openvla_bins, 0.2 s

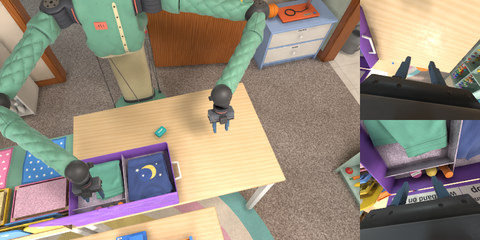R -383 349 1131, 10 70 70, 97 -21 7, 58. L 194 43 1197, 10 71 70, 98 -19 6, 47. Base. Camera 2048, -5 -52 -85

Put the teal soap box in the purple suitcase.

138 108 135 127 124 122 142 128 128 128 128 128 128 108 128 128 128
